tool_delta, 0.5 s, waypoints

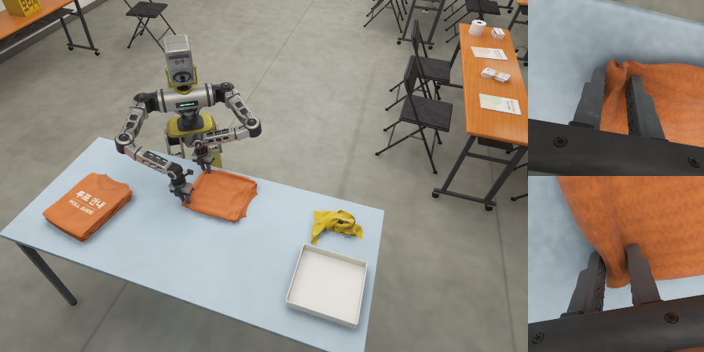R -385 1411 1171, 12 99 -5, 94 -13 -32, 22. L -304 1412 1390, 11 99 -4, 94 -12 -33, 21. Base. Camera 1430, 1 72 69, 100 -1 0

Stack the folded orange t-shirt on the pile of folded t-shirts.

R500502503501500500493 L500503502500500500494
